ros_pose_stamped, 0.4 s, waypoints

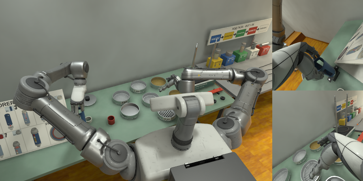R 618 -181 941, 55 53 -64, 70 -72 0, 104, tips 9 -10 133, 25 112 135, 7 113 135, -11 113 131. L 506 360 947, 0 1 -100, 96 -27 0, 56, tips 13 -15 134, 26 -87 136, 7 -86 136, -11 -44 71. Base. Camera -304 260 1711, 75 -20 -63, -26 -97 1
right_pose: {position: {x: 0.6179, y: -0.1806, z: 0.9414}, orientation: {x: -0.840, y: -0.341, z: -0.392, w: 0.158}}
right_gripper: {position: 0.1037}
right_thumb: {thumb_x: 0.0088, thumb_y: -0.0100, thumb_z: 0.1331}
right_index: {index_x: 0.0249, index_y: 0.1123, index_z: 0.1349}
right_middle: {middle_x: 0.0065, middle_y: 0.1127, middle_z: 0.1353}
right_ring: {ring_x: -0.0114, ring_y: 0.1131, ring_z: 0.1313}
left_pose: {position: {x: 0.5056, y: 0.3602, z: 0.9474}, orientation: {x: -0.797, y: -0.604, z: -0.004, w: 0.004}}
left_gripper: {position: 0.0556}
left_thumb: {thumb_x: 0.0127, thumb_y: -0.0148, thumb_z: 0.1341}
left_index: {index_x: 0.0259, index_y: -0.0866, index_z: 0.1356}
left_middle: {middle_x: 0.0066, middle_y: -0.0865, middle_z: 0.1356}
left_ring: {ring_x: -0.0110, ring_y: -0.0436, ring_z: 0.0710}
base: {forward: 0.0000, left: 0.0000, turn_left: 0.000}

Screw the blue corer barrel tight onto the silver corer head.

right_pose: {position: {x: 0.6176, y: -0.1803, z: 0.9416}, orientation: {x: -0.840, y: -0.341, z: -0.392, w: 0.159}}
right_thumb: {thumb_x: 0.0088, thumb_y: -0.0099, thumb_z: 0.1331}
right_index: {index_x: 0.0249, index_y: 0.1122, index_z: 0.1349}
right_middle: {middle_x: 0.0065, middle_y: 0.1127, middle_z: 0.1354}
right_ring: {ring_x: -0.0114, ring_y: 0.1131, ring_z: 0.1314}
left_pose: {position: {x: 0.5052, y: 0.3604, z: 0.9477}, orientation: {x: -0.470, y: -0.883, z: -0.003, w: -0.003}}
left_thumb: {thumb_x: 0.0129, thumb_y: -0.0148, thumb_z: 0.1341}
left_index: {index_x: 0.0262, index_y: -0.0865, index_z: 0.1356}
left_middle: {middle_x: 0.0066, middle_y: -0.0859, middle_z: 0.1356}
left_ring: {ring_x: -0.0109, ring_y: -0.0437, ring_z: 0.0710}
